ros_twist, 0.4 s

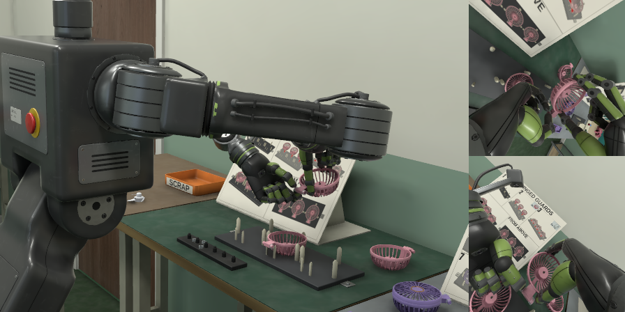R 572 -45 192, 29 13 -95, 88 35 32, 83, tips 6 -4 124, 24 93 128, 7 95 125, -10 43 56, -22 42 51. L 519 -38 165, -4 -100 -8, -49 -5 87, 1, tips 18 -34 107, 21 -53 108, 7 -45 62, -10 -43 56, -22 -41 51. Base. Camera -434 -1047 555, 60 77 -22, 80 -60 3

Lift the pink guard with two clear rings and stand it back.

right_twist: {linear: {x: 0.000, y: 0.000, z: 0.000}, angular: {x: 0.00, y: 0.00, z: 0.00}}
right_gripper: {position: 0.068}
right_thumb: {thumb_x: 0.014, thumb_y: 0.004, thumb_z: 0.001}
right_index: {index_x: -0.003, index_y: 0.003, index_z: 0.000}
right_middle: {middle_x: 0.000, middle_y: 0.000, middle_z: 0.000}
right_ring: {ring_x: 0.000, ring_y: 0.000, ring_z: 0.000}
right_little: {little_x: 0.000, little_y: 0.000, little_z: 0.000}
left_twist: {linear: {x: -0.002, y: -0.013, z: -0.004}, angular: {x: 0.01, y: 0.14, z: 0.01}}
left_gripper: {position: 0.000}
left_thumb: {thumb_x: 0.000, thumb_y: 0.000, thumb_z: 0.000}
left_index: {index_x: 0.000, index_y: 0.000, index_z: 0.000}
left_middle: {middle_x: 0.000, middle_y: 0.000, middle_z: 0.000}
left_ring: {ring_x: 0.000, ring_y: 0.000, ring_z: 0.000}
left_little: {little_x: 0.000, little_y: 0.000, little_z: 0.000}
cmd_vel: {linear: {x: 0.000, y: 0.000}, angular: {z: 0.000}}
